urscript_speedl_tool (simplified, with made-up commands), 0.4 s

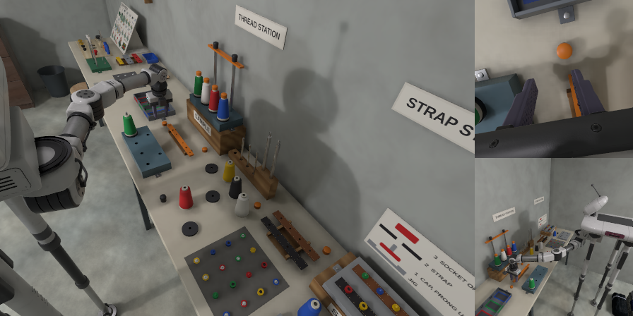R -325 741 1126, -8 99 10, 84 1 54, 44. Base. Camera 830, 5 67 74, 100 -8 0

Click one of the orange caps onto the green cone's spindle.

speedl(in_tool([0.026, 0.042, 0.108, 0.01, 0.07, 0.02]), a=5)
rq_move(153)
set_base([0.000, 0.000, 0.000])
